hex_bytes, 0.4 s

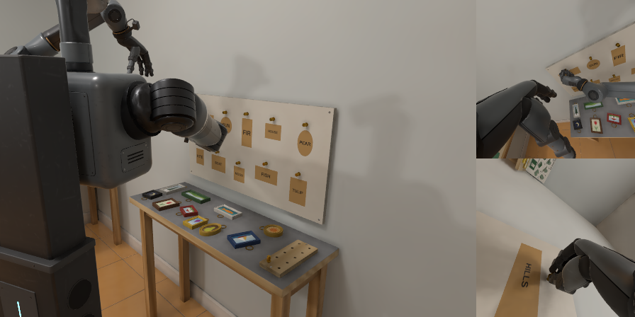R -180 177 1506, 61 -5 79, -75 -36 56, 0, tips 17 41 123, 25 58 124, 6 56 124, -14 43 56. L -370 10 1236, 0 100 0, -34 0 -94, 96, tips 17 13 122, 29 -106 123, 6 -107 125, -18 -107 121. Base. Camera 596, 1 26 96, 100 -2 0

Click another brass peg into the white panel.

8087BB855800800800FFF800800800800800800800800800800800800800800800800800800000800800800800800800800800800800800800800800800
